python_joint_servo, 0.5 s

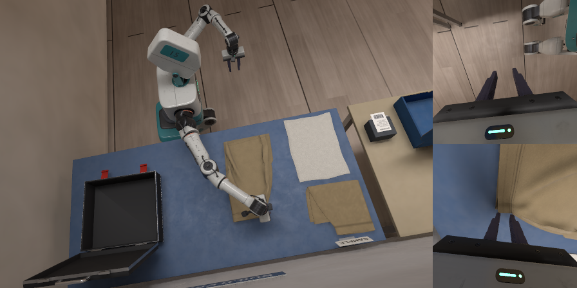R joints 119 74 -119 29 -73 89 -45, 401 -748 43, 24 5 -97, 0 100 6, 26. L joints 114 38 -89 109 113 -98 -17, 390 139 112, 0 0 -100, -100 0 0, 44. Torso joints 192. Base. Camera 268 -935 1556, -5 38 -92, 98 -16 -12
right.servo_j([2.077, 1.285, -2.076, 0.513, -1.275, 1.549, -0.788])
right.gripper.move(0.026)
left.servo_j([1.985, 0.663, -1.556, 1.904, 1.969, -1.716, -0.296])
left.gripper.move(0.044)
torso.move(0.192)
base.move(0.000, 0.000, 0.000)

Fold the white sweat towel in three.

right.servo_j([2.140, 1.267, -2.077, 0.466, -1.335, 1.640, -0.808])
right.gripper.move(0.054)
